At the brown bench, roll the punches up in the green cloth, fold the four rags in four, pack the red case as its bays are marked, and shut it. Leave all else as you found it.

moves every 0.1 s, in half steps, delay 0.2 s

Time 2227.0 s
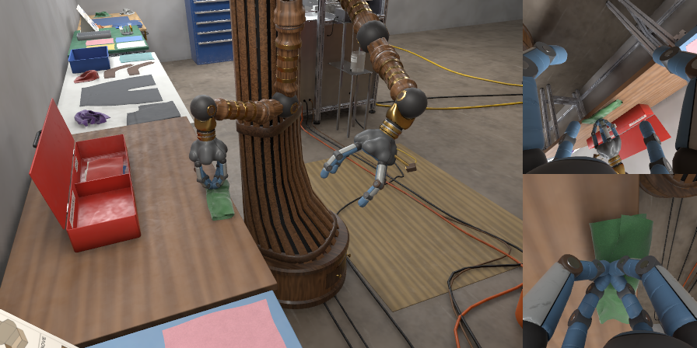C531 R451677537500600499586500448003t500489676i509500674m500511675r491500675e517633612 L558651490443581485529502404159t500589679i590500679m500410679r410500679e594570603

R497498501t500499503i504500505m500502504r497500504
hold
Rt500501502i502500503m500500502r499500503
Rt500505500i497500501m500495500r503500501
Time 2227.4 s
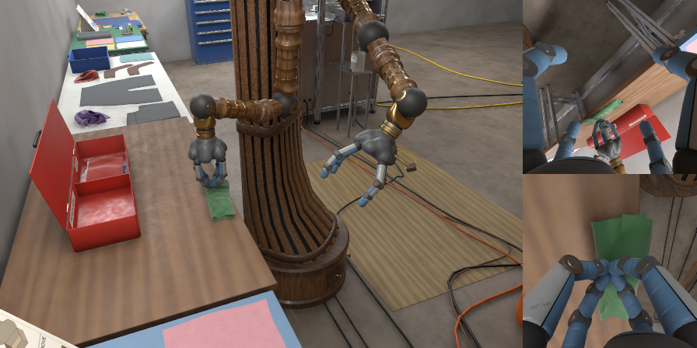C531 R450676536500600499586500448007t500487678i511500677m500513678r489500677e517633612 L558651490443581485529502404159t500589679i590500679m500410679r410500679e594570603

Rt500506499i495500500r505500500
Rt500507499i495500500m500494500r506500500
Rt500504498i496500498m500495498r504500498
Rt500507497i492500496m500491496r508499496
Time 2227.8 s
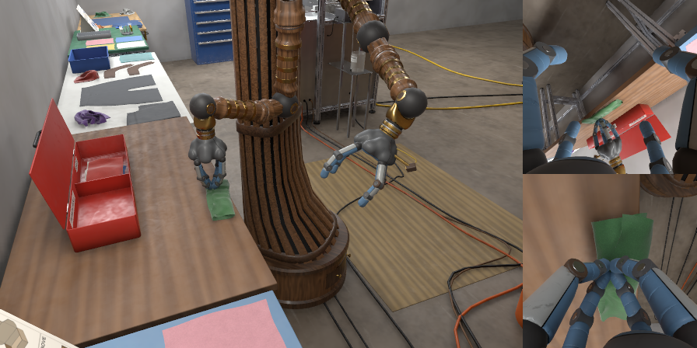C531 R450676537500600499586500448005t500488680i512500680m500513680r489500680e517633612 L558651490443581485529502404159t500589679i590500679m500410679r410500679e594570603

Rt500508496m500490495r509499495
R499498504i492500496
hold
Rt500507496m500491495r508500496
hold
Rt500506496m500492495r507500496
hold
Ri493500496
Rr507501496
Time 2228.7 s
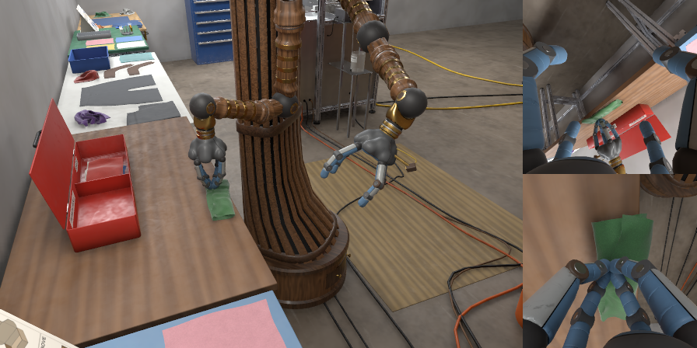C531 R450676537500600499586500448003t500489680i511500680m500512680r490501680e517633612 L558651490443581485529502404159t500589679i590500679m500410679r410500679e594570603

Rt500506497
Rm501492496
R501498503500498500500i494501497
R502496507492498504500t500504497i495501497m501494496r505500497
R502492511482498508500t500501498i498501498m501497497r501500498
R505490515474496512500t500495498i504500499m501503498r494501499
R508490514474496512500t500498499i502500499m501500499r497501499
